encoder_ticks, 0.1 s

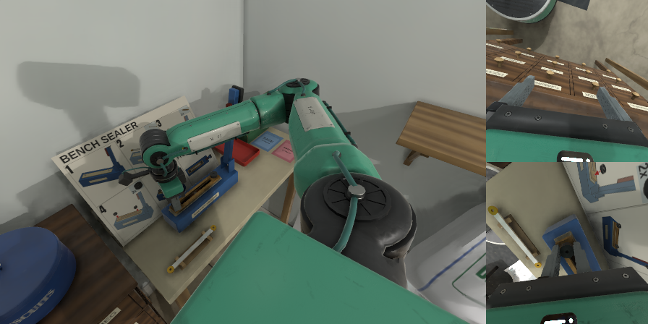R joints 78 61 -91 118 -101 83 -10, 498 -293 90, 0 0 -100, 92 -38 0, 24. L joints 7 86 -11 130 84 -90 41, 396 421 148, 0 0 -100, 0 100 0, 110. Torso joints 634. Base. Head -56 43. Camera 110 -68 631, 40 -61 -68, -83 -56 1
2939,2747,1013,3393,903,2989,1935,24,2124,3021,1928,3531,3003,1028,2514,110,634,0,0,2048,1410,2533

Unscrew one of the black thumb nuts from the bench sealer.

2964,2749,987,3392,916,2979,1609,18,2128,3021,1930,3532,3007,1023,2515,110,631,0,0,2048,1411,2533
